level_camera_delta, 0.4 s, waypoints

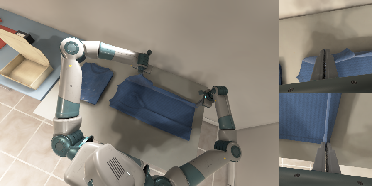R 570 912 336, 0 100 0, 36 -1 93, 4. L 108 788 540, 14 92 36, 93 0 -37, 3. Base. Camera 983, 9 90 42, 99 -10 0

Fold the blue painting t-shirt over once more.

R491503476500500500497 L466510413500500500497 B500500500
